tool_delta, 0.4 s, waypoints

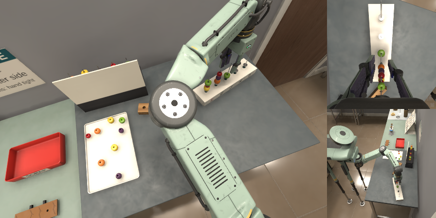R 209 499 451, 0 100 0, 54 0 -84, 34. Base. Camera 1486, -8 88 48, 100 10 0

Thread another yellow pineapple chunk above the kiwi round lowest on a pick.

R411497486500500501500 B500499500
